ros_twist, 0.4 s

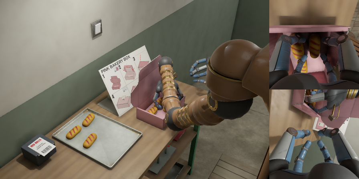R 724 -300 1001, 57 60 -56, 79 -20 58, 42, tips 0 -31 179, 30 0 179, 0 30 179, -30 0 179. L 705 -90 873, -8 -9 -99, -39 -91 12, 83, tips 0 50 179, 52 -1 179, 0 -53 179, -49 0 179. Base. Camera -320 846 1936, 68 -46 -57, -56 -83 0

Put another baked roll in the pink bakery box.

right_twist: {linear: {x: 0.000, y: 0.000, z: 0.000}, angular: {x: 0.00, y: 0.00, z: 0.00}}
right_gripper: {position: 0.042}
right_thumb: {thumb_x: 0.000, thumb_y: 0.000, thumb_z: 0.000}
right_index: {index_x: 0.000, index_y: 0.000, index_z: 0.000}
right_middle: {middle_x: 0.000, middle_y: 0.000, middle_z: 0.000}
right_ring: {ring_x: 0.000, ring_y: 0.000, ring_z: 0.000}
left_twist: {linear: {x: 0.003, y: 0.009, z: 0.116}, angular: {x: 0.17, y: -0.40, z: 0.00}}
left_gripper: {position: 0.080}
left_thumb: {thumb_x: 0.000, thumb_y: 0.000, thumb_z: 0.000}
left_index: {index_x: -0.008, index_y: 0.000, index_z: 0.000}
left_middle: {middle_x: 0.000, middle_y: 0.012, middle_z: 0.000}
left_ring: {ring_x: 0.000, ring_y: 0.000, ring_z: 0.000}
cmd_vel: {linear: {x: 0.000, y: 0.000}, angular: {z: 0.000}}
